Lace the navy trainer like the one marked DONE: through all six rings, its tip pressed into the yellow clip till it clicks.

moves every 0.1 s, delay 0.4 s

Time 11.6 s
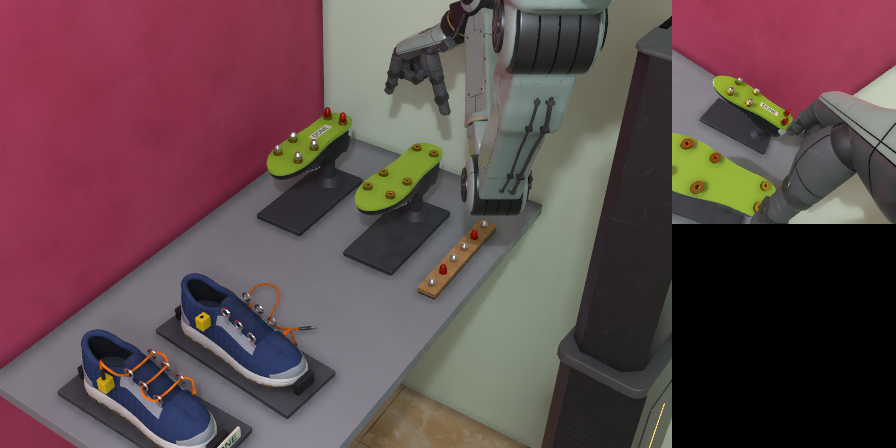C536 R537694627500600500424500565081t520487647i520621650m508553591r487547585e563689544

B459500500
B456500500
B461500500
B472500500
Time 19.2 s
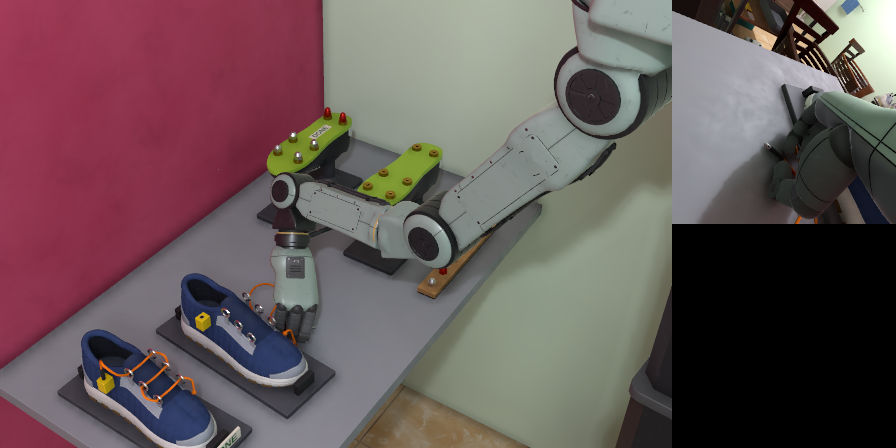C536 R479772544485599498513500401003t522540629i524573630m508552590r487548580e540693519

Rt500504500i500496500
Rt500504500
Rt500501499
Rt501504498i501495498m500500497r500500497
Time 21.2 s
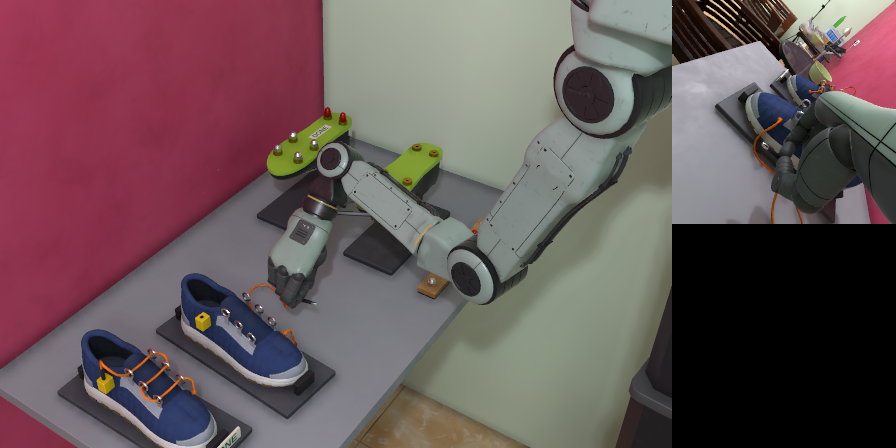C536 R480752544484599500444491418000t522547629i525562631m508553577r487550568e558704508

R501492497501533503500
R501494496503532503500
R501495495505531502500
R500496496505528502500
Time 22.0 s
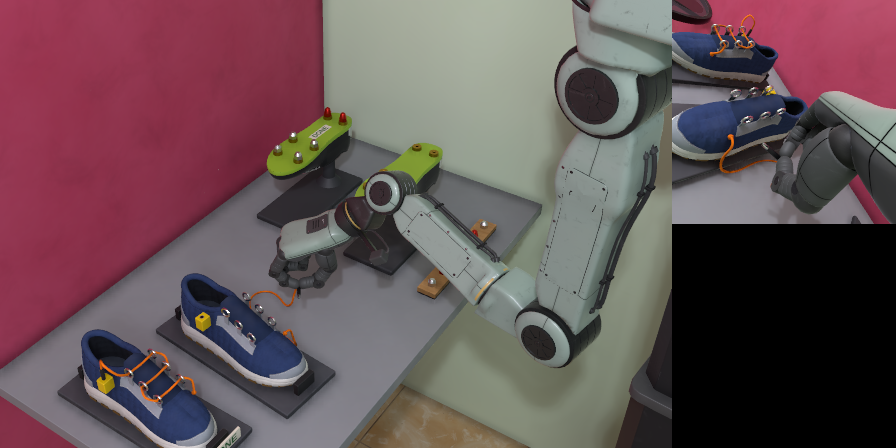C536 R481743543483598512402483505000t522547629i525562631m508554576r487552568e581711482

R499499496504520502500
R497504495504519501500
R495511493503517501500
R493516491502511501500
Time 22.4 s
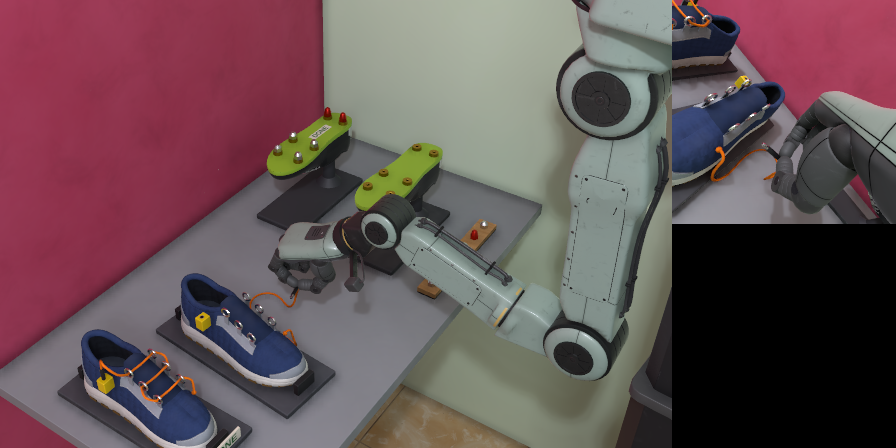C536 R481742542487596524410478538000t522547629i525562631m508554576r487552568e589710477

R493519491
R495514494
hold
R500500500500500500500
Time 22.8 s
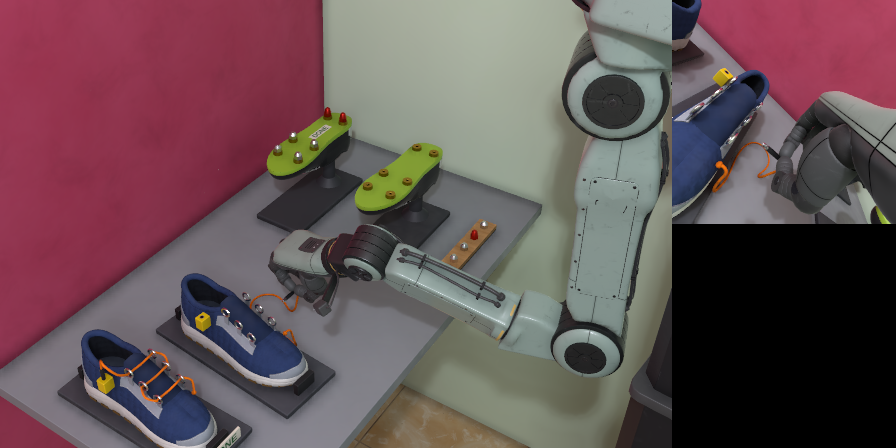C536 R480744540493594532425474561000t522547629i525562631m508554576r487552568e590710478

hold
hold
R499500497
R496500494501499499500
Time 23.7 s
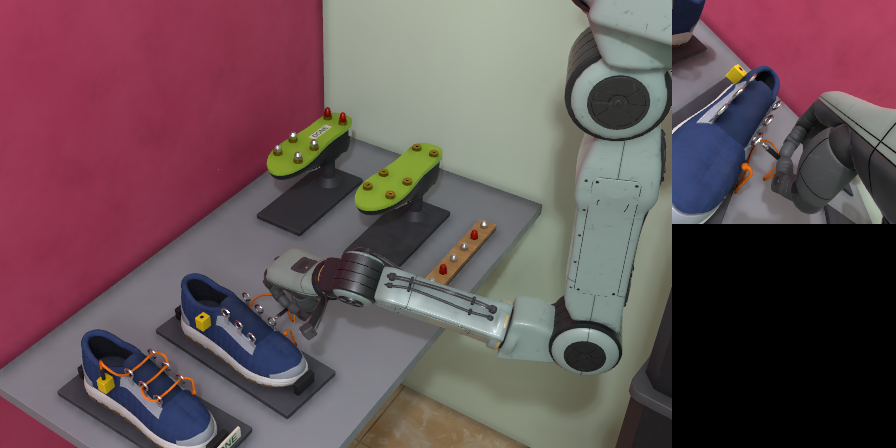C536 R477749536494594534427473562000t522547629i525562631m508554576r487552568e589710479

hold
hold
hold
R498501498498499502500
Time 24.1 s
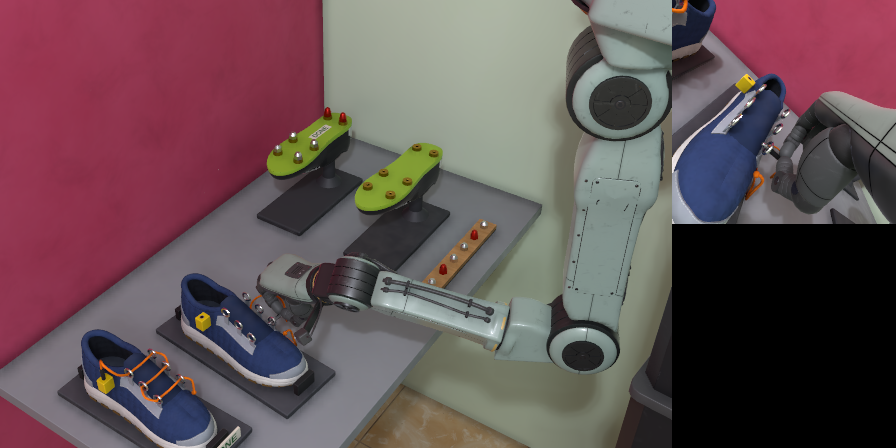C536 R474749532491595531426473562000t522547629i525562631m508554576r487552568e588710480

R497501496497499503500
R497500496497499503500
R496500496497499503500
hold
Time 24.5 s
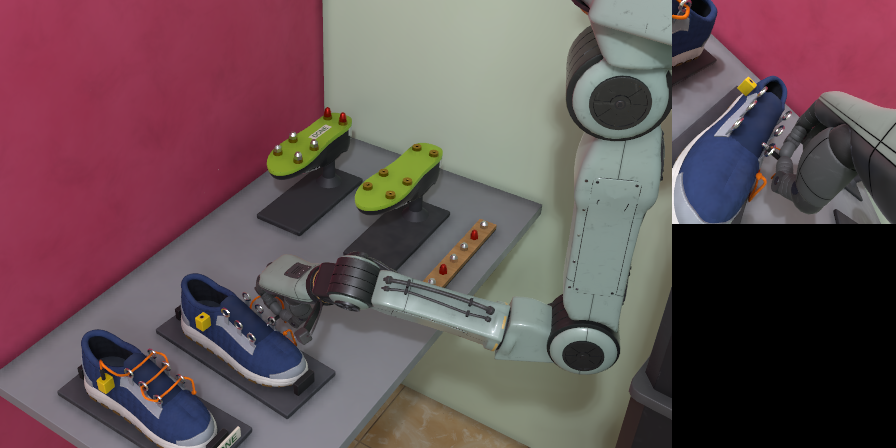C536 R474749531490595530426473562000t522547629i525562631m508554576r487552568e588710480

R500500499499500500500
hold
hold
hold
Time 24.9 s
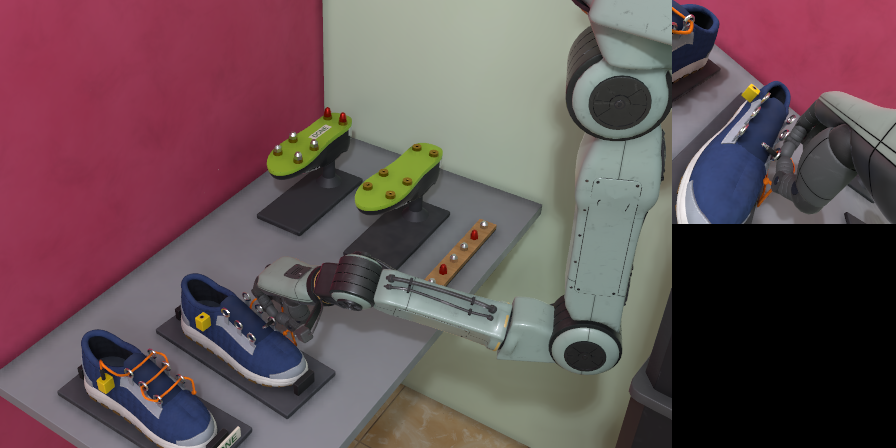C536 R472750530486596526427472562000t522547629i525562631m508554576r487552568e589710479

Rt501504497i501497497m500500502r500499502
Rt500498499i499505499m500498508r500499506
Rt500493500i499511500m500499512r500497510
Rt500492501i499511501m500499509r500497508
Ri499507501m500500506r500499506
Rt500498500r500500503
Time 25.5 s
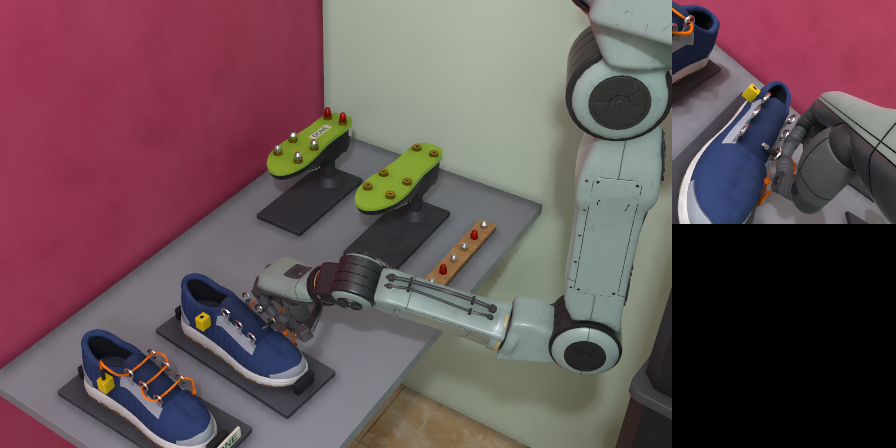C536 R472750529486596525427473562000t522547629i525562631m508554576r487552568e589710479

hold
hold
hold
hold
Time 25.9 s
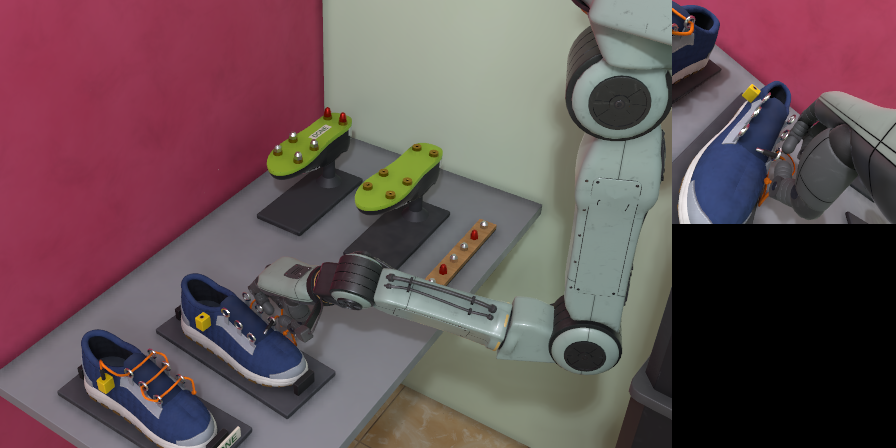C536 R472750529486596525427473562004t522540629i524574631m508552588r487548578e589710479

R500492500499498503500
R500485499497497505500t500497500i500502500
R498488493497497506500
R495496486497497506500
R495504488497497506500
R496509494497498505500
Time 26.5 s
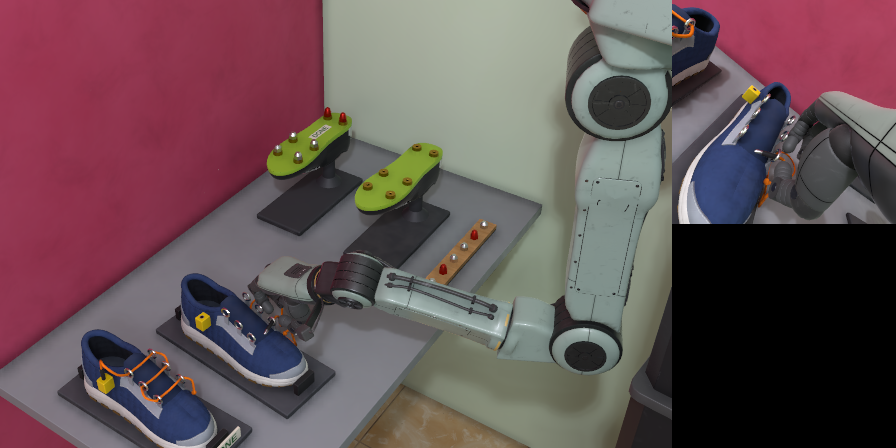C536 R472748529484596524426472561005t522539629i524574631m508552589r487549580e590710479

R498514497498499503500
R500516499
R501511500
hold
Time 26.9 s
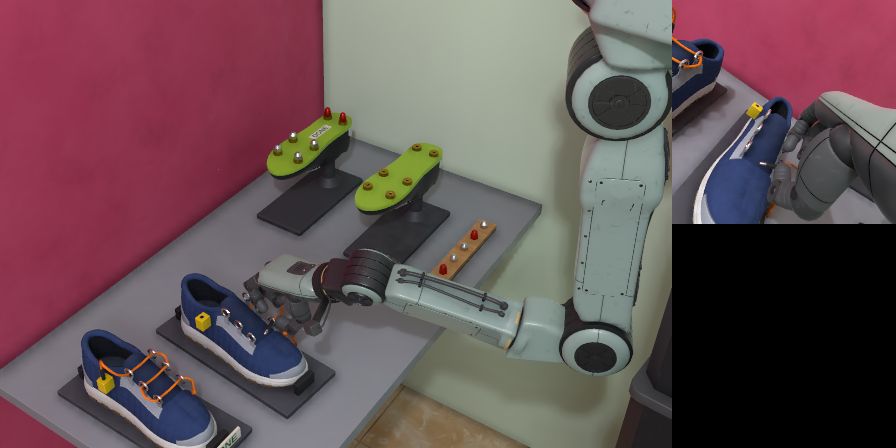C536 R470746525474595519426468559009t522537629i524576631m508552589r487549580e593710478

hold
hold
R499499502
R497498503i499501499
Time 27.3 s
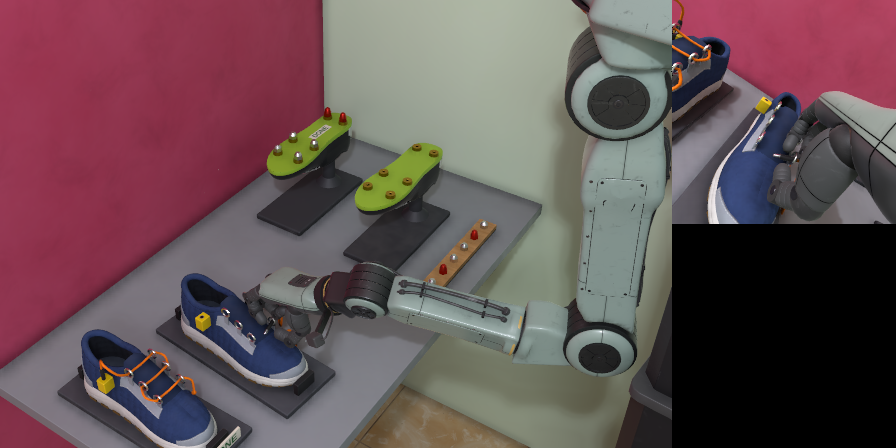C536 R469751524472594517426467559009t522536629i524576631m508552589r487549580e594710478

hold
hold
R500500501
hold
Rt500502500i499500501
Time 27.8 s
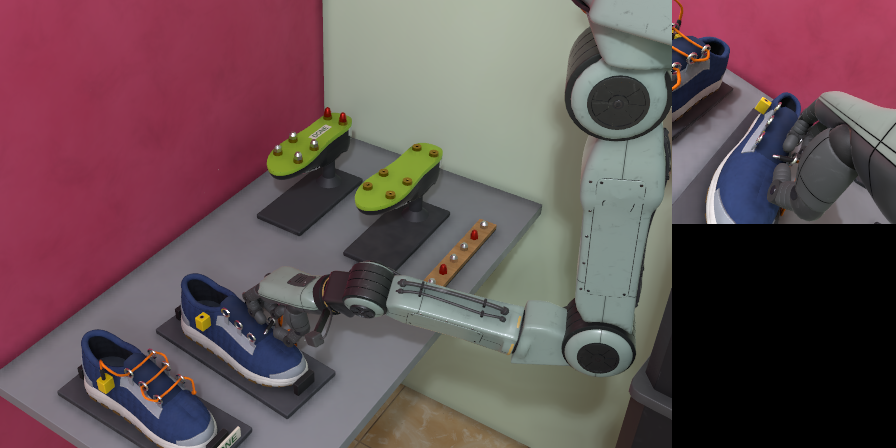C536 R469751524472594517426467559009t522536629i524576631m508552589r487549580e593710478

Rt500505500i500496501
hold
Ri500495500
Ri501495500
Rt500502500i501495500
Rt500502500i501495500
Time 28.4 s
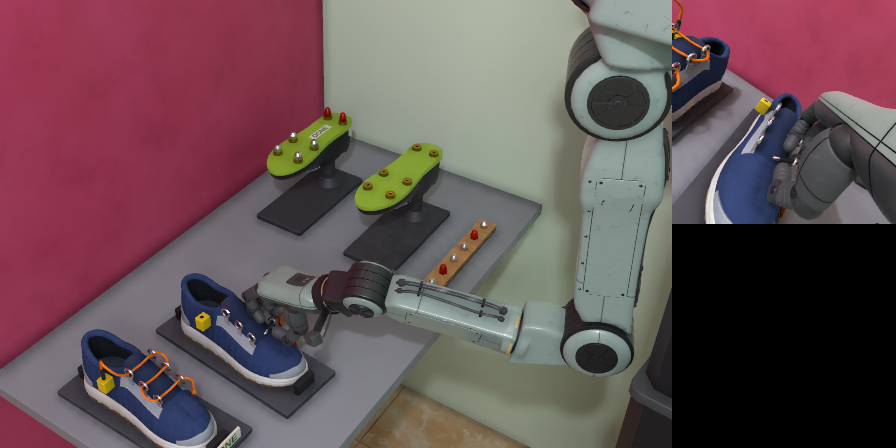C536 R468751524472594517426467559007t522538629i524575630m508552589r487549580e593710478

Rt500503500i500495500
Rt500504500i500495500
Rt500504500
Rt500501499i500499499
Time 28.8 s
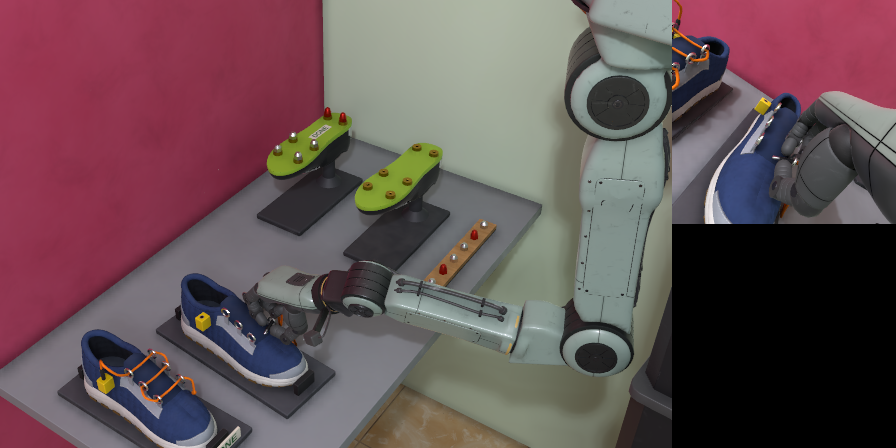C536 R468751525472594517426467559000t522541629i525569631m508552589r487549580e593710478

Rt501503497i501496497m500500499r500500498
Rt501504497i501495497m500500496r500500496
Rt501506497i501494497
Rm500500496r500500496
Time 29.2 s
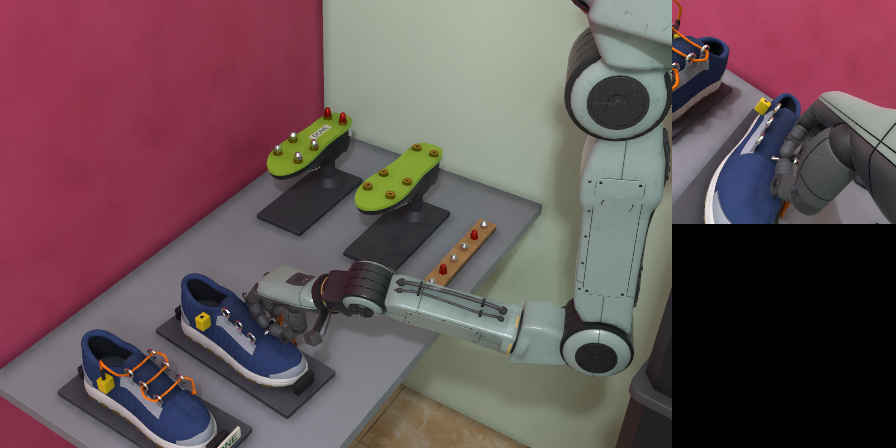C536 R468751525472594517426467559000t522544629i525565631m508552589r487549580e593710478

Ri501495498m500500496r500500497
Rm500500496r500500497
Rt500507497i501494497m500500496r500501497
Rt500505498i500496498m500500496r500501497
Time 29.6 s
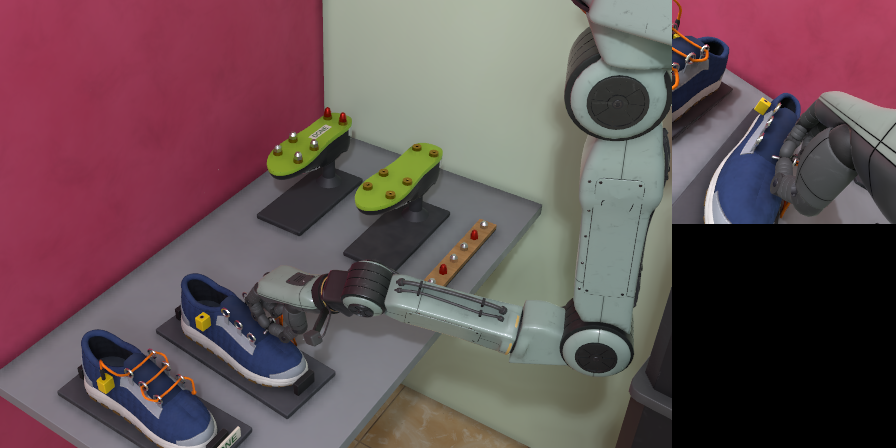C536 R468751525472594517426467559000t522544628i525564630m508552586r487549576e593710478

Rt500503499i500497499r500501497
R500500500500500501500t501504498i501496498m500501497r500501497
R498500497499499502500i501497498
R496500495498499503500t501503498
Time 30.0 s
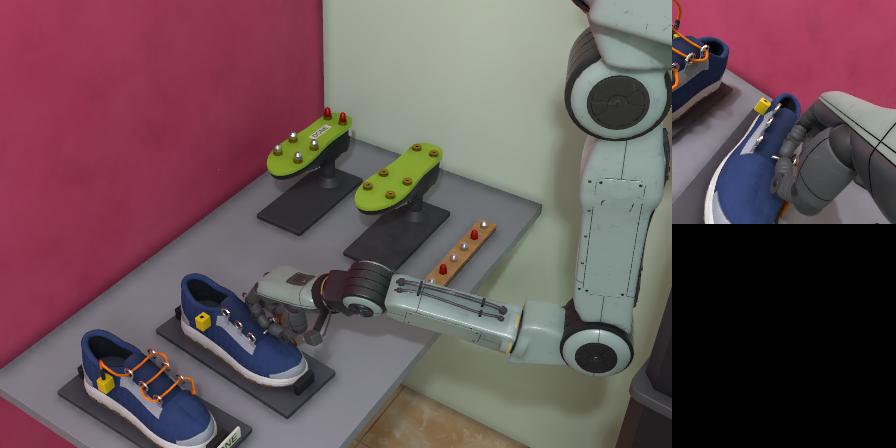C536 R468751525472594517426467559000t522545628i525564630m508552581r487549572e593710478

R495500495498499503500i500497499m500500501
R495500495499499502500r500500501
Rt500504498i500496498
Rt500505498i501495497m500500499r500501500
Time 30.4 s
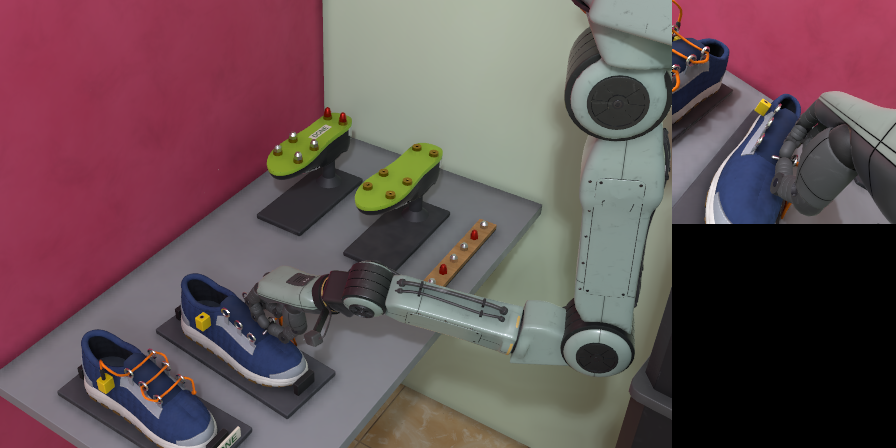C536 R468751524470594516427467559000t522544629i525564631m509553577r487551569e593710478

Rt500504498i501496497r500501499
Rt500505498i501495497m500501499
Rm500501499r500500499
Rt501504499i501496498
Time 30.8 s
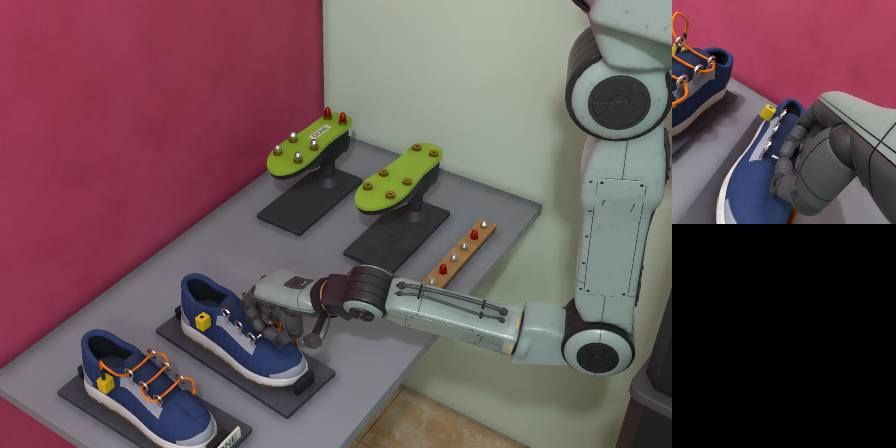C536 R466751522467593515427465559000t523544628i525564631m509553578r487551569e593710478

Rt500503499i500497499
Rt500501500i500499500
Rt500499500i500501500m500499501
hold
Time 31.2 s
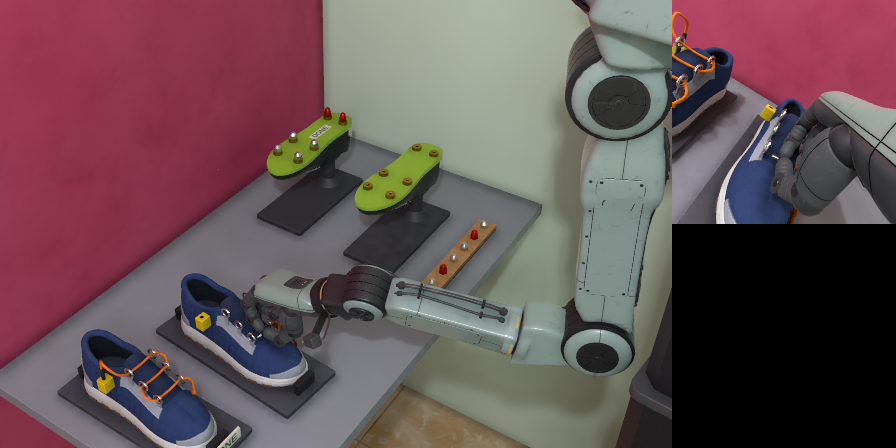C536 R466751522467593514427465559000t522544628i525564631m509554576r487552568e593710478

Rt500498500i500502500
Ri500502500
Rt500496500i499504500
Rt500496500i499506500m500499504r500499505
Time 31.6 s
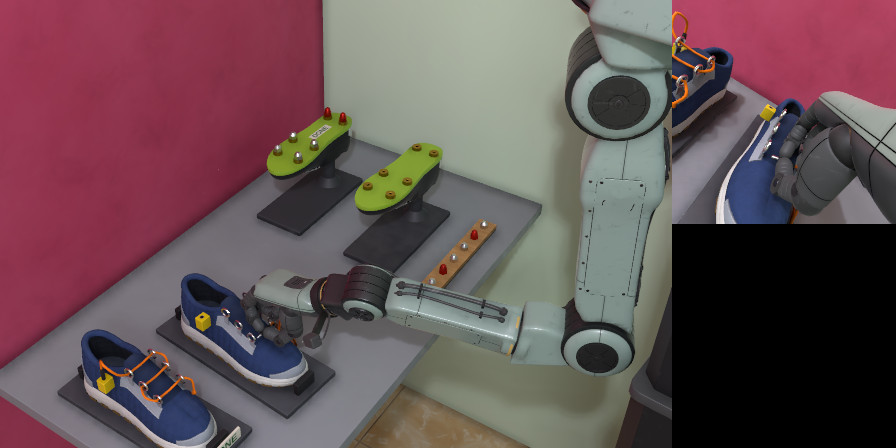C536 R466751522467593514427465559000t522544629i525564631m509554576r487551568e593710478

Rt500498500m499499510r500497507
Rm499500510r500497508
Rt500501500i500501499m499500507r500499506
Rm500501506r500500505
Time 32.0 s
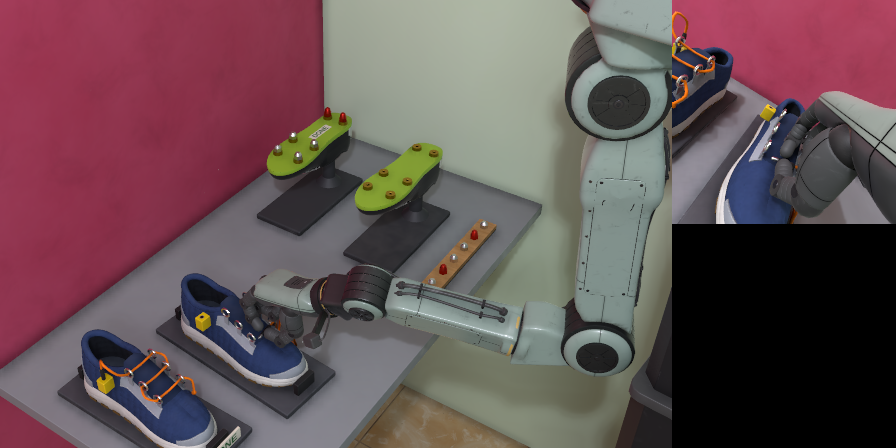C536 R466751522467593514427465559000t522542629i525567631m509553577r487551568e593710478

Rm500500503
hold
hold
hold
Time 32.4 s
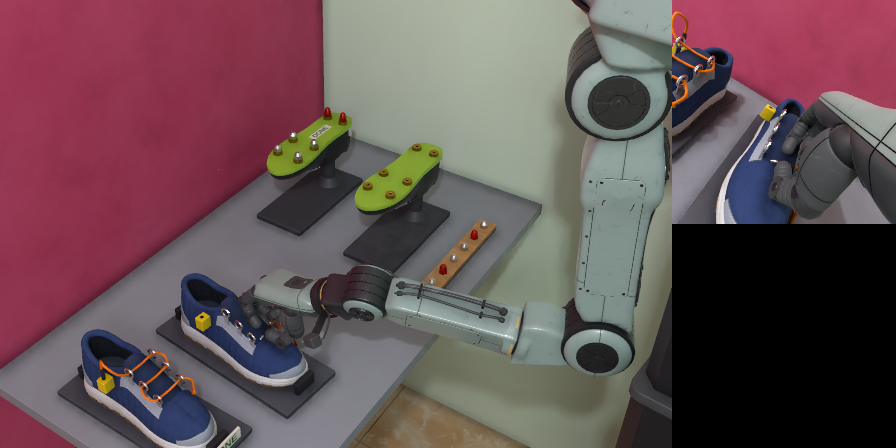C536 R466751522467593514427465559003t522540629i524572631m508552587r487548576e593710478

R504500505499500500500
R508501509498500499500
R506501506
R502500502
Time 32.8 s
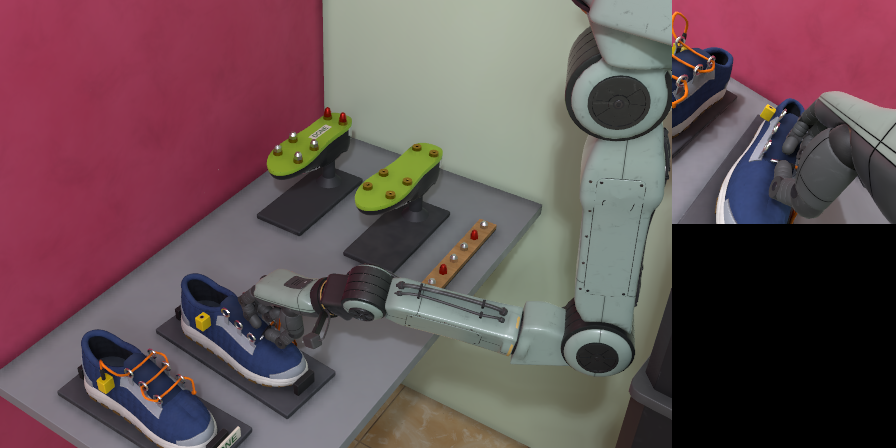C536 R466751522467593514427465559003t522541629i524572630m508552590r487549579e593710478

hold
hold
Rt500502500i500499500
Rt500505500i500495500
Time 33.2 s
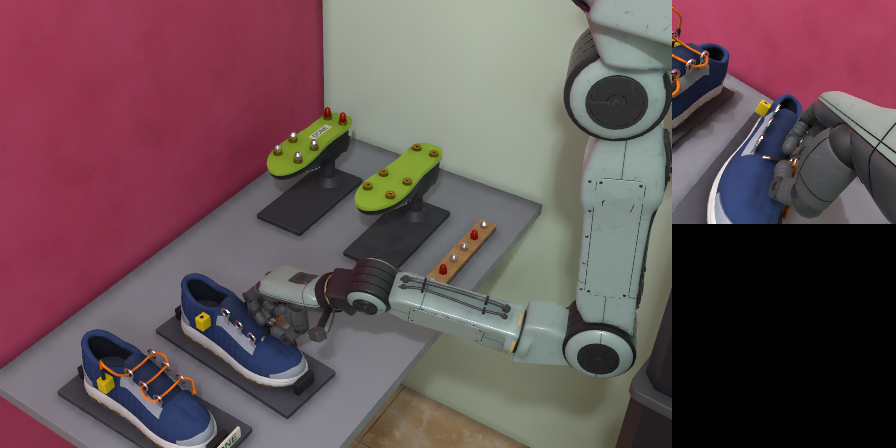C536 R468751524468594513427467559003t522541629i524572630m508552590r487549579e594710477

hold
Rt500504500i500495500
Rt500504500i500495500
Ri500495500
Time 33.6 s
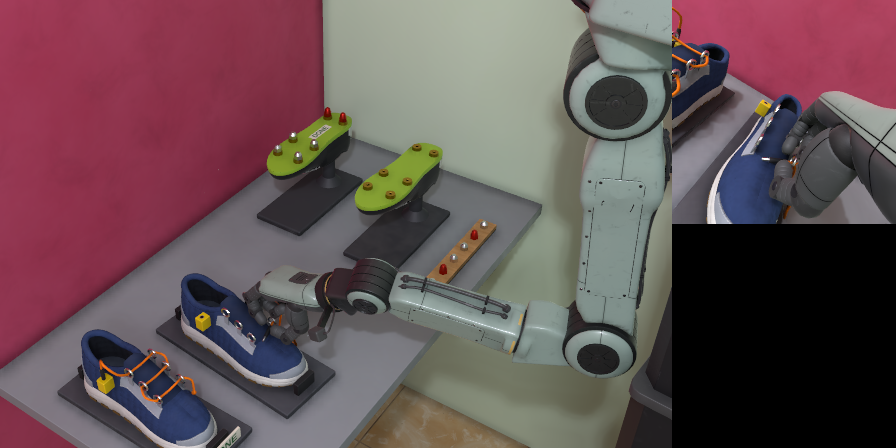C536 R468751524468594513426467559001t522542629i524572630m508552590r487549579e594710477

Rt500499500i500499500
Rt501502498i501498498m500500499r500500499
Rt501505496i501495496m500500496r500500496
Rt501507496i501494496
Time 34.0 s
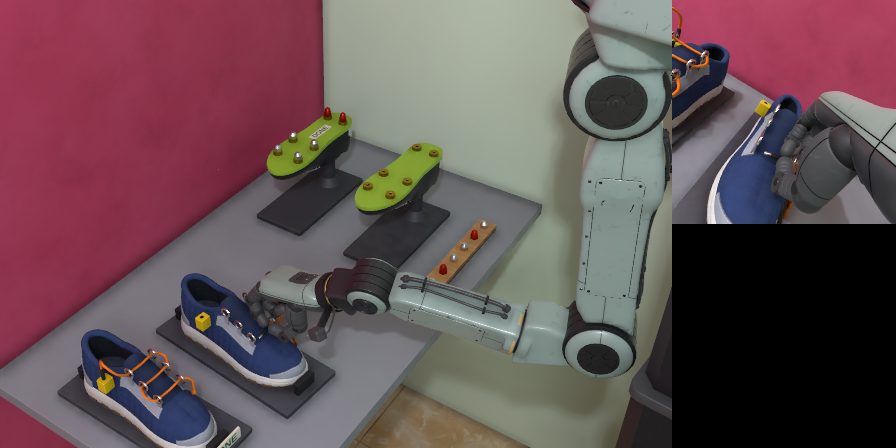C536 R468751524468594513426467559000t522546629i525566631m508552590r487549579e594710477

Rt500504497i500496497m500500496r500500496
Rt500505497i501495497m500500496r500500497
Rt500506497m500500496r500500497
Rt501507497i501494497m500500496r500500497
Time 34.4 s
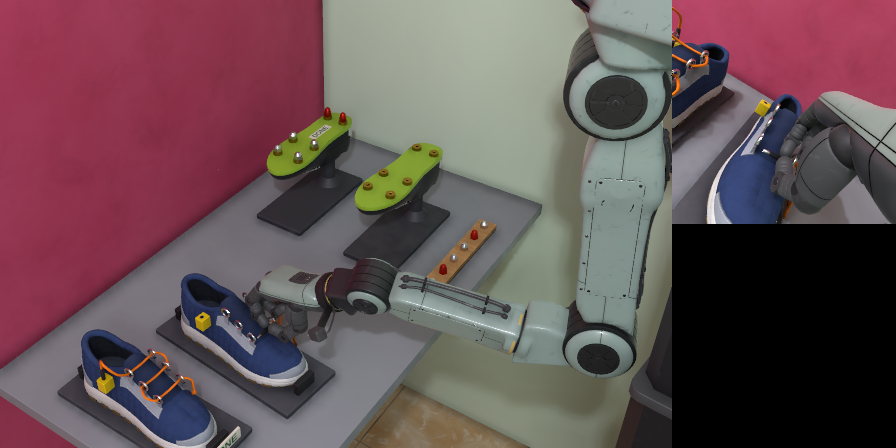C536 R468751524468594513426467559000t523546629i525565631m508552587r487549577e594710477

Rm500500496r500501497
Rm500500496r500501497
R500498500m500500496r500501497
R498487499498500500500
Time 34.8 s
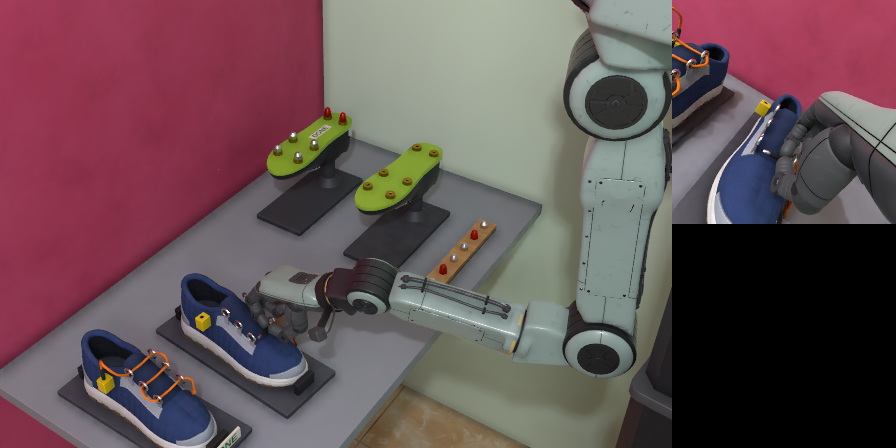C536 R468751524468594513426467559000t522546628i525565630m508552582r487549573e594710477

R496477498496500500500t501506497m500501498r500501498
R497483499495499501500t501504498i501497498m500502499r500502499
R499496500493498501500t500503499m500501500
R500510501494499500500m500500501r500500501
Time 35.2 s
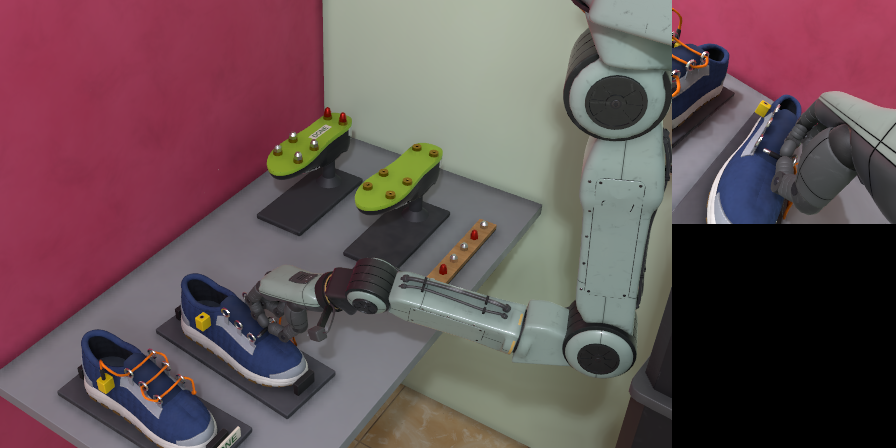C536 R468750524468594513426467559000t522546629i525565631m508552577r487550569e594710477

R501518501497500500500i500497499m500500502
R501513501m500500502r500499502
hold
R500500500
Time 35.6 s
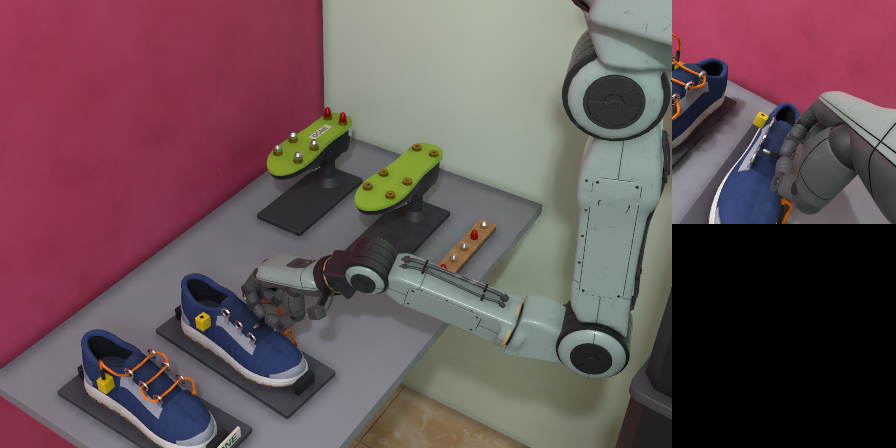C536 R467745523467594504426472561000t522546629i525566630m508554576r487552568e592710478

hold
hold
R498500499
R497500497499500501500
R496500495
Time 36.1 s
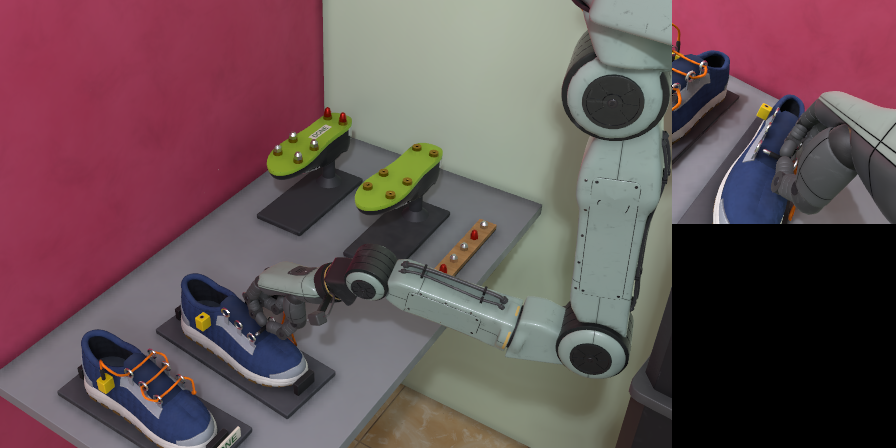C536 R468750524467594502426473561000t522546629i525565631m508554578r487551570e592710477

R495501494t501503498i501497498
R494501494t501504498i501496498m500500499r500500499
R495500493t501505497i501495497r500501498
R495500493m500500498
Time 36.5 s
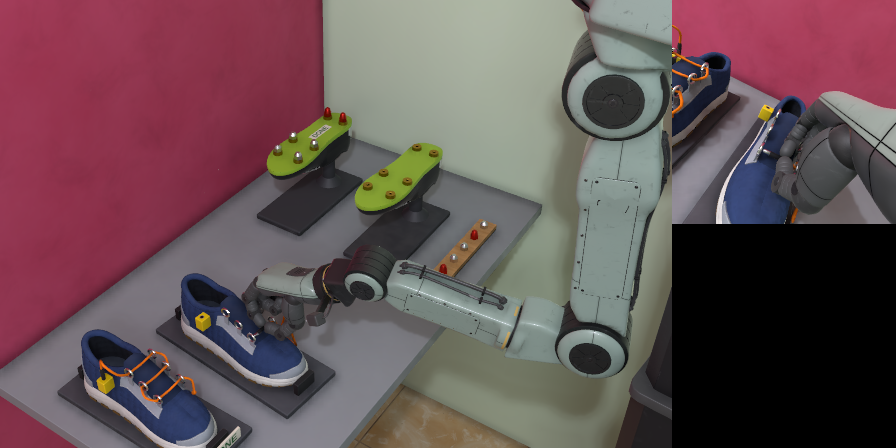C536 R467750523466594502426473562000t522546629i525565631m508554578r487551570e592710477

R495500494t500503498i500497498m500500499
R497500496m500500501r500500501
hold
hold
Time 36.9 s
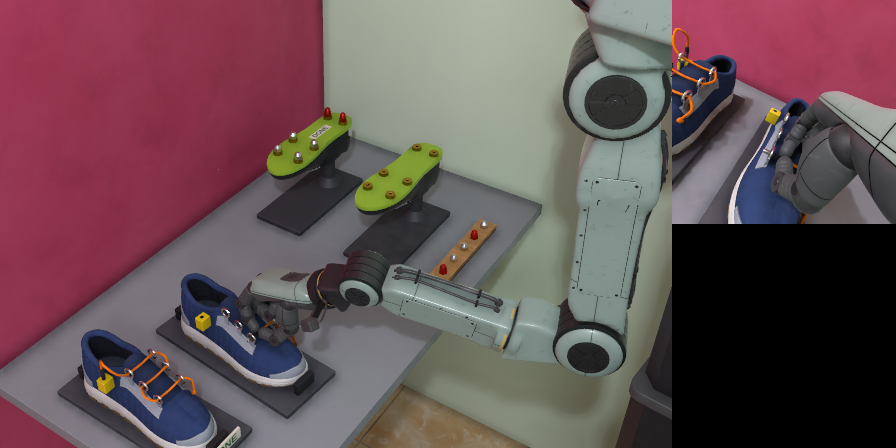C536 R464750520467594502426473562000t522546629i525565631m508554577r487551569e591710478

hold
Rt500501499i500499499
Rt500501500i500499500
Rt500499500i500501500
hold
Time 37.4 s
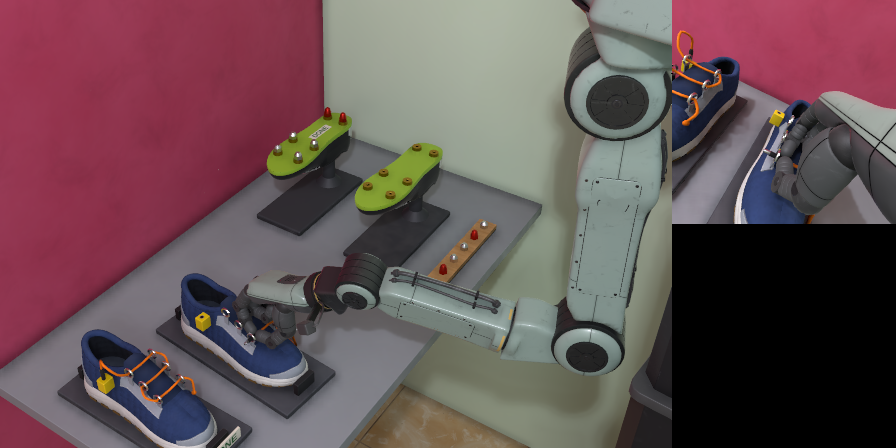C536 R463750519467594502426473562000t522546629i525565631m508554578r487551569e590710479

Rt500498500i500502500
Rt500498500
Rt500495500i499506500
Rt500495500i499507500m500499505r500498505
Ri499505500m500500507r500497507
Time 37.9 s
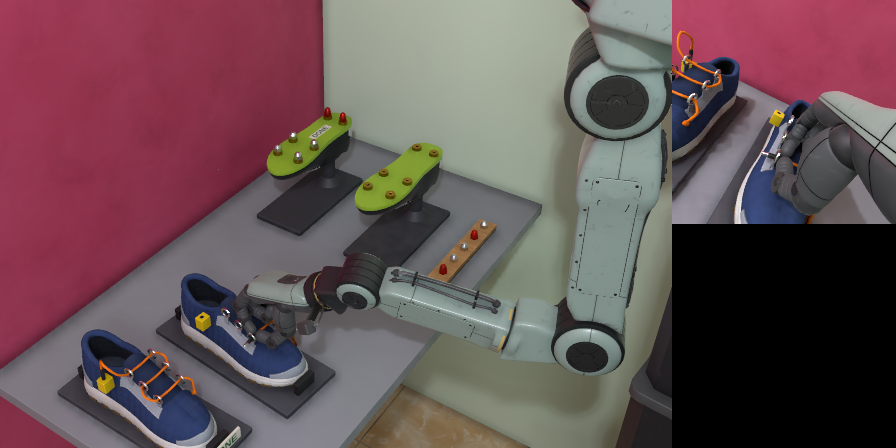C536 R463750519466594502426473562000t522545629i525566631m508554578r487551569e590710479

Rm500500507r500498508
Rm500500506r500499505
Rm500499504r500500503
Rm500500502r500500502
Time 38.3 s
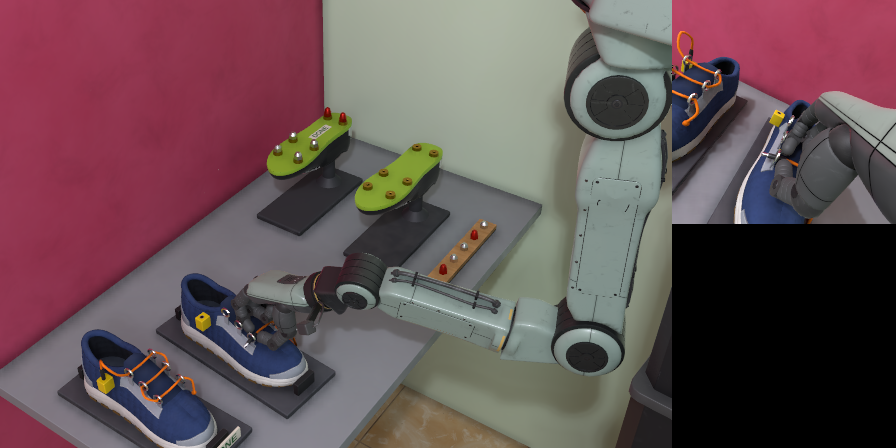C536 R463750518466594502426473562003t522541629i524572631m508553579r487551570e590710479

Rm500500502
hold
hold
R500492500503501498500
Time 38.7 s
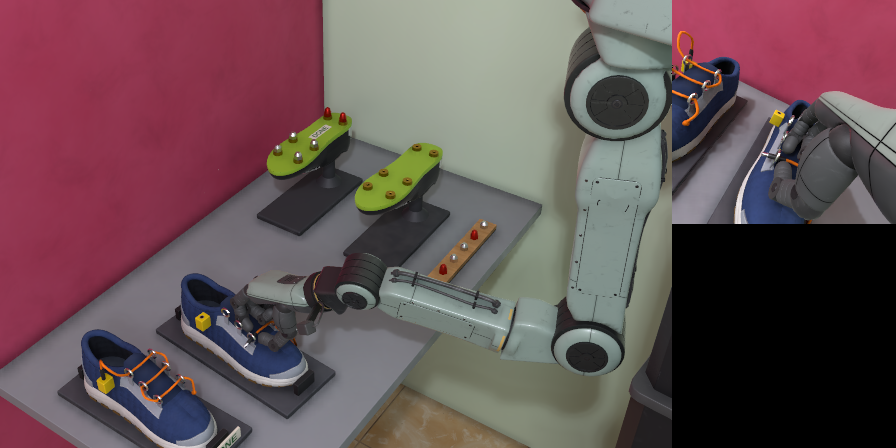C536 R463750518467594502426473562005t522539629i524574631m508552588r487548579e590710479

R499485499506502495500
R494488493506502494500
R491495489506502494500
R492503490507501494500
R494508494506501495500
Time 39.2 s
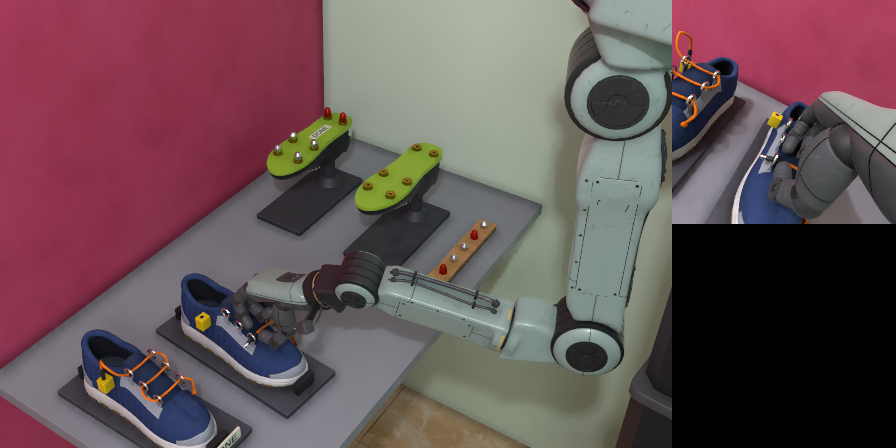C536 R463748519469595505426472561005t522539629i524574631m508552589r487549579e590710479

R498513497503501497500
R500515499
R501511500
hold
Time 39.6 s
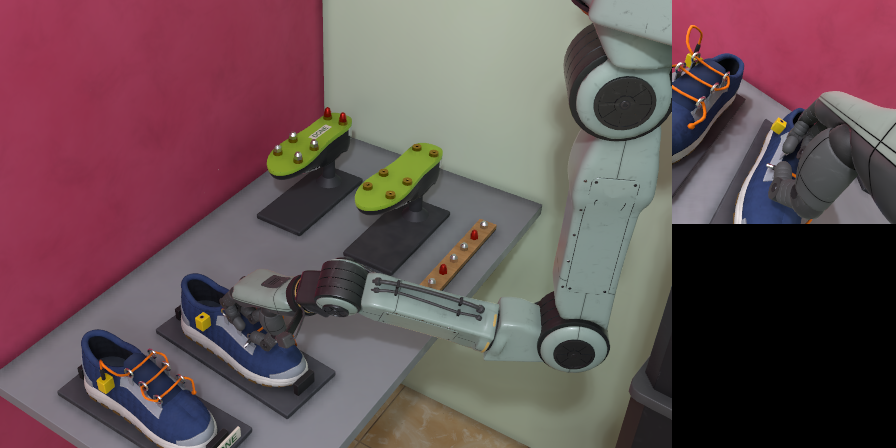C536 R460747515477596515425473561005t522539629i524574631m508552589r487549579e584710481

hold
Rt500503500i500497500
Rt500505500i500495500
hold
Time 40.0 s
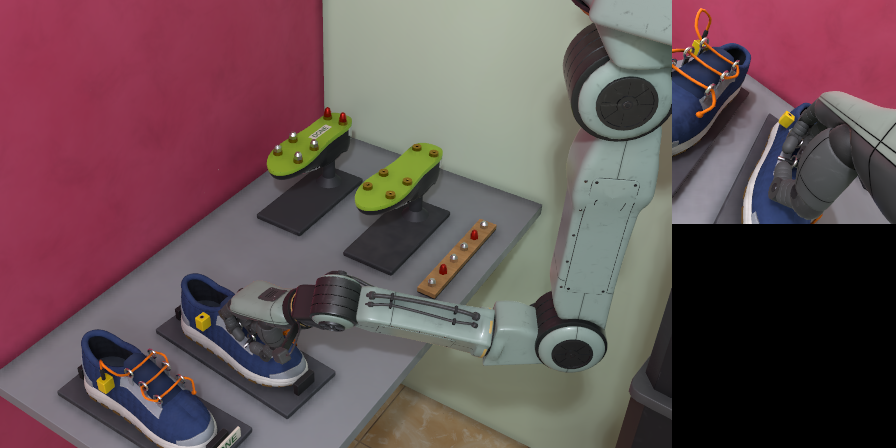C536 R460751515479596517425473560005t522539629i524573631m508552589r487549579e583710481

Rt500503500i500495500
Rt500503500i500495500
Rt500498500i501495500
Rt500500499i500499499
Rt501503498i501498498m500500498r500500499
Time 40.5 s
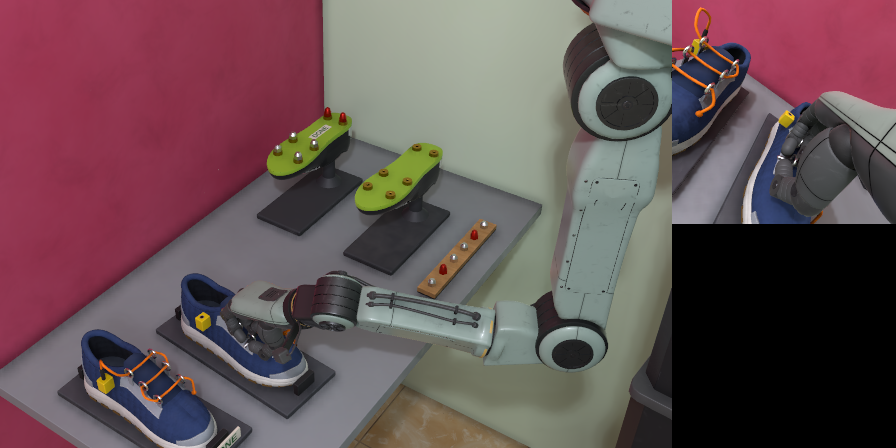C536 R460751515479596517425473560000t522543629i524569631m508552589r487549579e583711481

Rt501506497i501496497m500500496r500500496
Rt501507497i501495497
Ri501494497m500500496r500500496
Rt500505498m500500496r500500497
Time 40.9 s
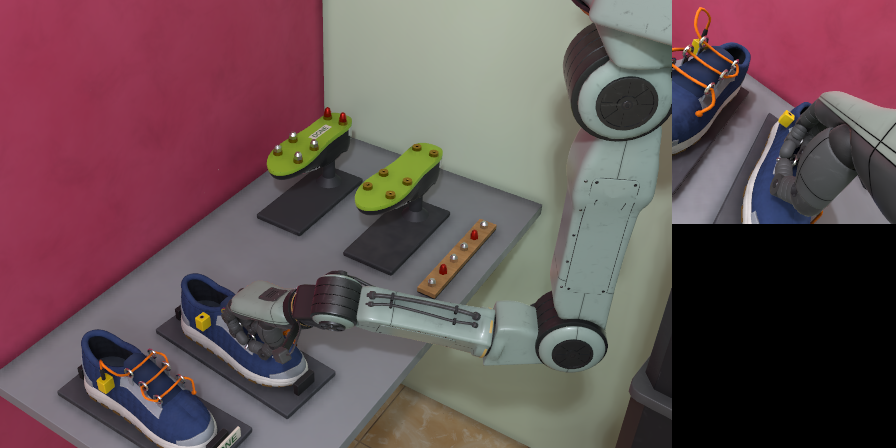C536 R460751515479596517425473561000t522543629i525565631m508552589r487549579e583711481

Rt499504499i500496498m500500496r500500497
Rm500500496r500500497
Rm500500496r500501497
Rt500504498i501495497r500501497
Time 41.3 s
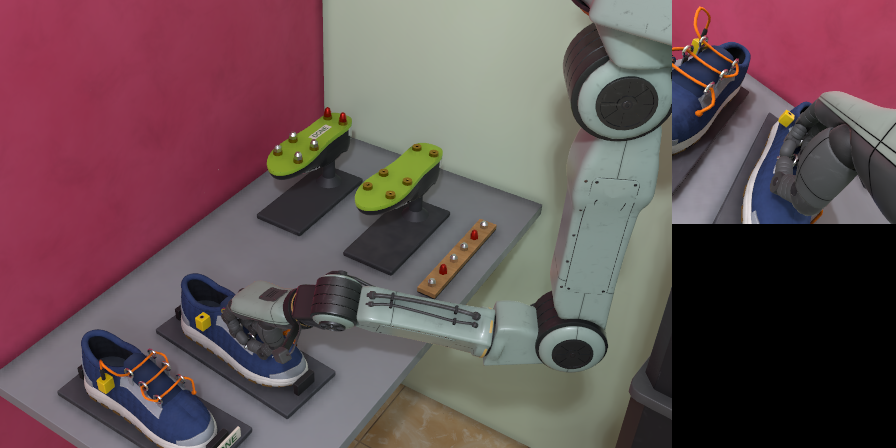C536 R460751515479596517425473561000t523545628i525565630m508553585r487549575e583711481

Rt500505498i501494497m500500497r500501497
R497499496t500506497m500501497
R491498490r500501498
R488498486i501493496m500501498r500502499
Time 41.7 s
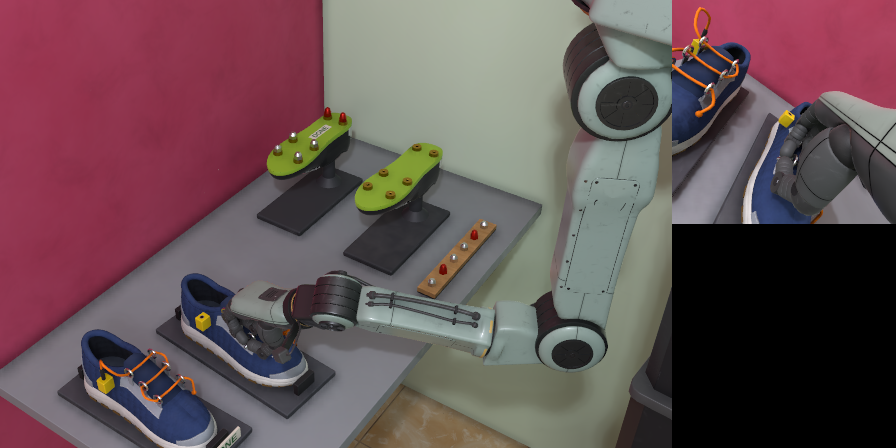C536 R460751515479596517425473561000t523545628i525565630m508553580r487549571e583711481

R487498485
R491498490t501504498i501495497r499501499
Rt501502499i501497498m500500501r499500500
R500499500r500499501
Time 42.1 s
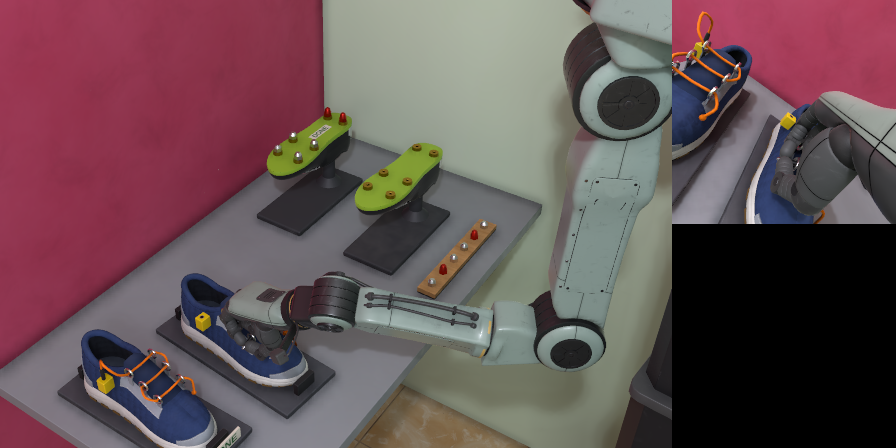C536 R459751513479596517425473561000t522545628i525565630m508554576r487550568e582711481

Rm500499502r500499502
Rm500499502
hold
hold
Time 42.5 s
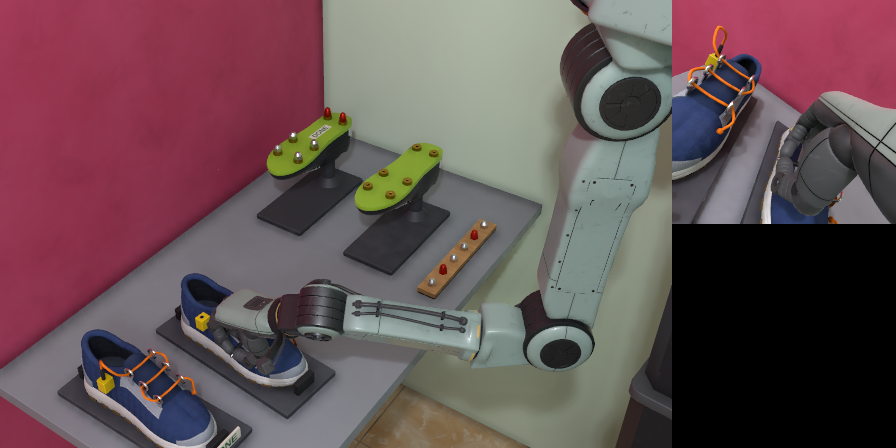C536 R455750509479596517425473561000t522545628i525565631m508554576r486552567e578710481

R502482504493508498500
R504465507485517496500
R505462511485524496500t500503499i500496498
R507467517488530497500t500504499m500501499
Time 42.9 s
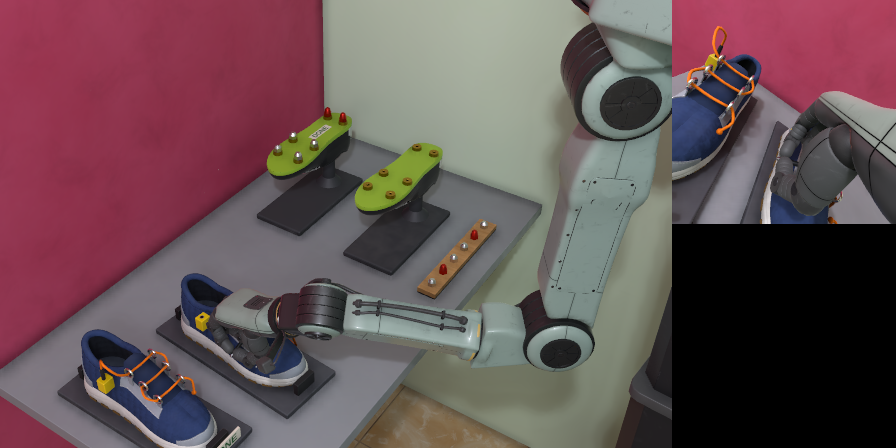C536 R455750509479596517425473561000t523545628i525565630m508553578r486551569e578710481

R508471523492535499500t500505498i501495497r500501499
R509476526495536500500i501494497m500501498
R509482528496536500500t501506497i502493496
R509487529496536500500r500500499
